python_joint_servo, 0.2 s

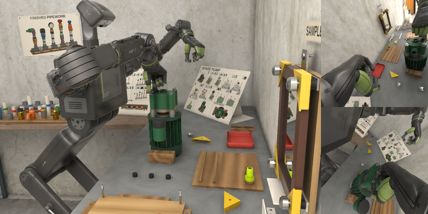R joints 108 44 -84 125 119 -61 -12, 299 -37 260, 0 0 -100, -7 100 0, 8, tips 17 31 107, 18 63 108, 7 43 74, -10 40 66, -22 39 59. L joints 117 86 -82 114 119 -75 4, 371 296 338, 0 -26 -97, -82 55 -15, 8, tips 18 -30 106, 18 -64 108, 6 -44 74, -10 -40 66, -22 -39 60. Torso joints 325. Base. Camera 724 -1033 487, -36 90 -25, 93 36 -5
right.servo_j([1.893, 0.775, -1.470, 2.189, 2.080, -1.061, -0.214])
right.gripper.move(0.008)
right.move_thumb(0.017, 0.031, 0.107)
right.move_index(0.018, 0.063, 0.108)
right.move_middle(0.007, 0.043, 0.074)
right.move_ring(-0.010, 0.040, 0.066)
right.move_little(-0.022, 0.039, 0.059)
left.servo_j([2.049, 1.508, -1.436, 1.996, 2.070, -1.309, 0.066])
left.gripper.move(0.008)
left.move_thumb(0.018, -0.030, 0.106)
left.move_index(0.018, -0.064, 0.108)
left.move_middle(0.006, -0.044, 0.074)
left.move_ring(-0.010, -0.040, 0.066)
left.move_little(-0.022, -0.039, 0.060)
torso.move(0.325)
base.move(0.000, 0.000, 0.000)

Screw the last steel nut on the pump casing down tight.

right.servo_j([1.773, 0.654, -1.390, 2.010, 2.279, -1.283, -0.738])
right.gripper.move(0.007)
right.move_thumb(0.018, 0.031, 0.107)
right.move_middle(0.006, 0.043, 0.074)
right.move_ring(-0.010, 0.041, 0.065)
right.move_little(-0.021, 0.039, 0.059)
left.gripper.move(0.009)
left.move_thumb(0.018, -0.030, 0.107)
left.move_little(-0.021, -0.039, 0.060)
